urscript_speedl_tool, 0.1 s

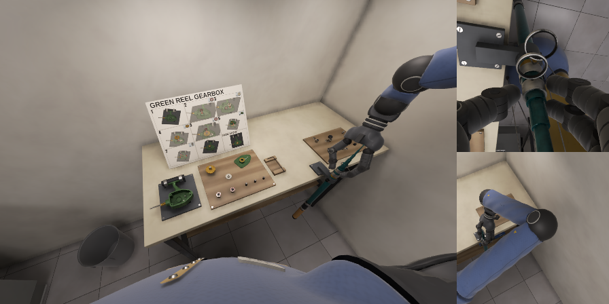R 439 503 346, -28 90 -33, 51 -15 -85, 27, tips 0 -25 177, 15 24 178, -15 24 178. Base. Camera 591, 0 75 66, 100 1 0

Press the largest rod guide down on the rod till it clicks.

speedl(in_tool([-0.016, 0.005, -0.032, -0.14, -0.01, -0.47]), a=5)
rq_move(210)
set_thumb([0.000, 0.000, 0.000])
set_index([0.000, 0.000, 0.000])
set_middle([0.000, 0.000, 0.000])
set_base([0.000, 0.000, 0.00])
